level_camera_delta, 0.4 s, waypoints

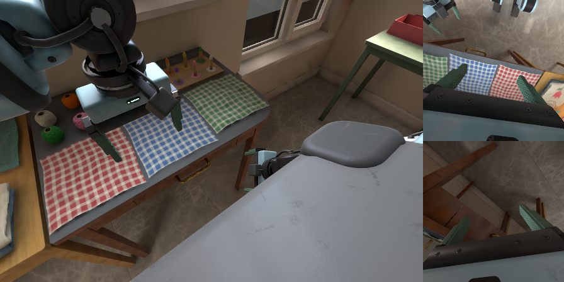R 125 565 292, -32 85 42, -5 42 -90, 110. L -116 270 208, 0 100 0, -82 0 -58, 110. Base. Head -35 53. Camera 1252, 0 80 60, 100 0 0

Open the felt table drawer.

R417500475547466497500 L500500500 B500500500
